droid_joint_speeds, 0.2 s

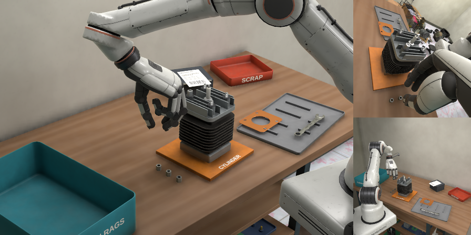R joints -45 42 71 -58 126 114, 497 338 151, 0 1 -100, -39 -92 -1, 17, tips 21 48 177, 34 85 178, 9 85 178, -14 57 94, -30 56 85. Torso joints 508. Base. Camera -661 964 904, 75 -44 -49, -49 -87 2

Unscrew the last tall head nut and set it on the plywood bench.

[0.12, 0.01, -0.36, -0.19, 0.74, 0.01, 0.88, 0.000, 0.000, 0.000, 0.000, 0.000, 0.000, 0.000, 0.000, 0.000, 0.000, 0.000, 0.000, 0.000, 0.000, 0.000, 0.000, 0.000, 0.000, 0.00]
